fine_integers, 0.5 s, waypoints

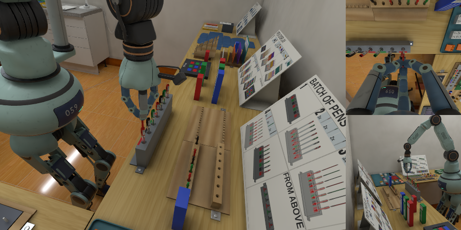R 400 -115 975, 0 0 -100, -51 -86 0, 0, tips 0 -9 147, 6 4 146, -7 4 147. Base. Camera 548 -459 1270, -15 77 -62, 97 24 6
39957,-11541,97509,-30288,8288,-1,16,0,-864,14663,635,379,14644,-692,441,14663,0,0,0

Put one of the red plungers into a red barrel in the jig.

40029,-11413,96518,-30287,8289,-7,0,0,159,14142,-759,-378,13755,623,-420,13769,3,-3,0
